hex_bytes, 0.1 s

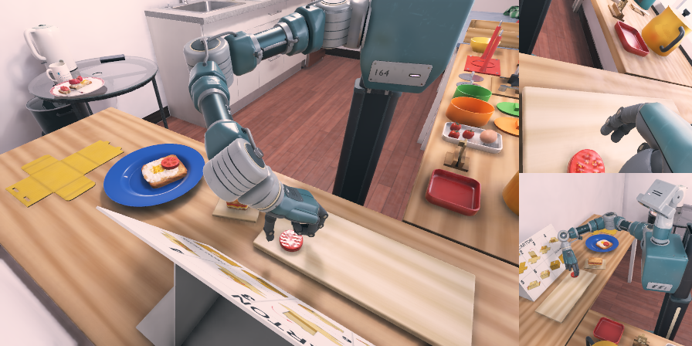R 58 441 348, 0 100 0, 96 0 30, 76, tips 15 1 124, 24 92 125, 6 92 125, -9 41 66, -21 39 60. Base. Camera 498, -1 64 77, 100 2 0

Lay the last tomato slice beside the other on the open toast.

80480780C7FA8077E937B800800800800800800800800800800800800800800800800800800
